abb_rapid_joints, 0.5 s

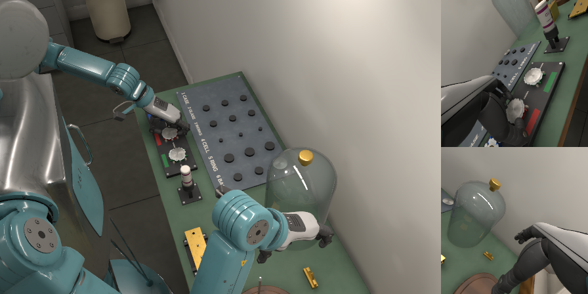R joints 36 32 -7 125 32 -109 25, 478 -284 218, 0 0 -100, 100 0 0, 96, tips 15 -12 123, 21 106 124, 4 106 125. L joints -2 57 -25 128 29 -52 25, 360 249 11, 0 0 -100, -90 43 0, 29, tips 15 -16 107, 16 -76 108, 6 -45 67. Torso joints 324. Base. Camera 261 -584 955, 18 61 -77, 94 -33 -4
T_ROB_R: MoveAbsJ [36.0,32.0,-7.2,125.3,32.3,-109.1,24.5], vmax, fine, tool0;
T_ROB_R: g_MoveTo 96.0;
T_ROB_R: Set_thumb [15.0,-12.0,123.1];
T_ROB_R: Set_index [21.2,105.6,124.3];
T_ROB_R: Set_middle [4.0,106.3,125.3];
T_ROB_L: MoveAbsJ [-1.9,57.3,-25.3,128.1,29.1,-52.4,24.8], vmax, fine, tool0;
T_ROB_L: g_MoveTo 29.1;
T_ROB_L: Set_thumb [15.3,-16.3,106.7];
T_ROB_L: Set_index [16.3,-76.3,107.6];
T_ROB_L: Set_middle [6.0,-44.5,67.0];
Set_torso [323.8];
Set_base [0.0,0.0,0.0];

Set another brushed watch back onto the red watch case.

T_ROB_L: MoveAbsJ [-1.3,58.1,-24.8,129.6,30.1,-53.7,25.3], vmax, fine, tool0;
T_ROB_L: g_MoveTo 28.6;
T_ROB_L: Set_thumb [16.8,-17.1,106.7];
T_ROB_L: Set_index [15.9,-76.6,107.7];
T_ROB_L: Set_middle [6.0,-43.7,69.5];
